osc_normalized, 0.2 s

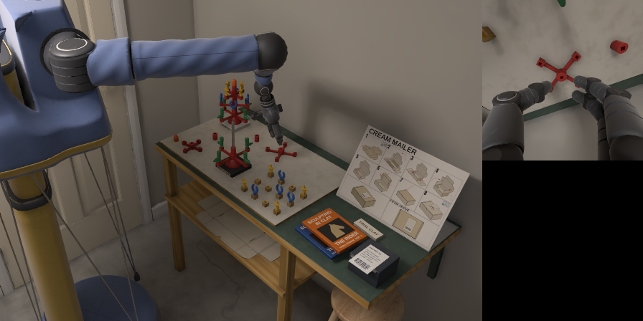R 876 -113 105, 28 -2 -96, 31 95 7, 38, tips 0 -31 177, 15 29 178, -15 29 178. Base. Camera -225 -1682 1300, 42 71 -57, 86 -51 -1

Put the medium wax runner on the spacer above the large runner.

[0.110, -0.035, -0.151, 0.026, -0.161, -0.092, 0.50, 0.000, 0.000, 0.000, 0.000, 0.000, 0.000, 0.000, 0.000, 0.000, 0.000, 0.000, 0.000]
